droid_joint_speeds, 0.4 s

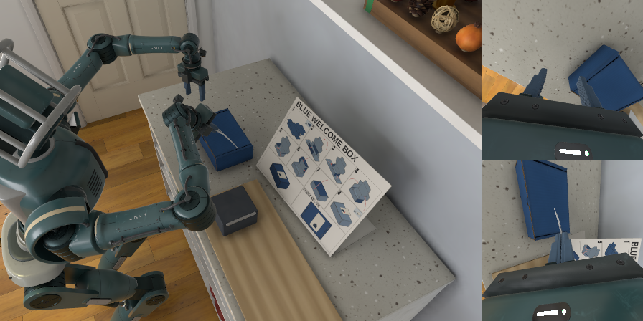R joints 103 20 -89 103 67 -71 -17, 518 39 203, 60 30 -75, 74 17 65, 0. L joints 102 46 -100 73 -77 91 -124, 545 308 126, -3 -8 -100, 49 -87 6, 60. Torso joints 261. Base. Camera 240 -803 1093, 26 59 -77, 91 -41 0

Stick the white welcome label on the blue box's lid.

[0.00, -0.07, -0.29, 0.04, -0.43, 0.50, -0.91, 1.00, -0.18, -0.31, 0.16, -0.70, 0.57, 0.11, 0.81, 0.46, -0.002, 0.000, 0.000, 0.000]
